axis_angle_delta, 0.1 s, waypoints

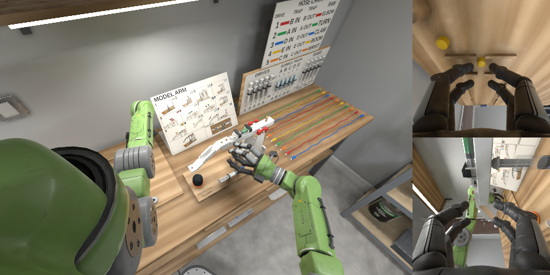R 502 145 218, 9 100 0, 1 -1 -100, 42, tips 18 -29 147, 18 29 146, -18 29 147, -18 -29 147. L 396 601 41, -36 22 -91, -53 -85 1, 26, tips 19 21 146, 18 -21 147, -18 -21 147, -18 21 147. Base. Head 29 49. Camera 102 40 765, 58 32 -75, 48 -88 0

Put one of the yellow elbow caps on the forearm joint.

right position: 0.0 0.0 0.0; gripper: 4.2; thumb: 0.0 -0.1 -0.1; index: 0.0 0.0 0.0; middle: 0.0 0.0 0.0; ring: 0.0 0.1 0.0
left position: 0.0 0.0 -0.8; rotation: 0.45 -0.84 -0.29 0.3; gripper: 2.7; thumb: 0.0 0.0 0.0; index: 0.0 0.0 0.0; middle: 0.0 0.0 0.0; ring: 0.0 0.0 0.0
base: 0.0 0.0 0.0
head: 0.1 0.0
